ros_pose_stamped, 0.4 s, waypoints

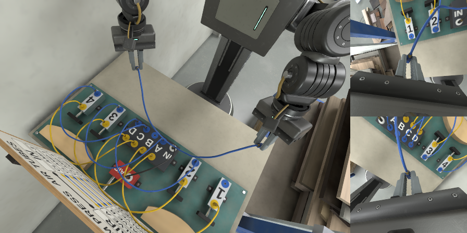R 613 -143 329, 14 6 -99, 77 -63 7, 12. L 600 297 328, 28 19 -94, -41 -86 -29, 12. Base. Camera 865 160 768, -37 -20 -91, -59 80 7
right_pose: {position: {x: 0.6125, y: -0.1429, z: 0.3290}, orientation: {x: 0.899, y: 0.431, z: 0.073, w: 0.004}}
right_gripper: {position: 0.0117}
left_pose: {position: {x: 0.6001, y: 0.2971, z: 0.3278}, orientation: {x: -0.958, y: 0.230, z: -0.118, w: 0.126}}
left_gripper: {position: 0.0117}
base: {forward: 0.0000, left: 0.0000, turn_left: 0.000}

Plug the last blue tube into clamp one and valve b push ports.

right_pose: {position: {x: 0.6594, y: -0.0587, z: 0.3208}, orientation: {x: 0.921, y: 0.309, z: 0.234, w: -0.032}}
right_gripper: {position: 0.0000}
left_pose: {position: {x: 0.6494, y: 0.3027, z: 0.3201}, orientation: {x: -0.951, y: 0.048, z: -0.281, w: 0.120}}
left_gripper: {position: 0.0000}
base: {forward: 0.0001, left: 0.0000, turn_left: 0.000}
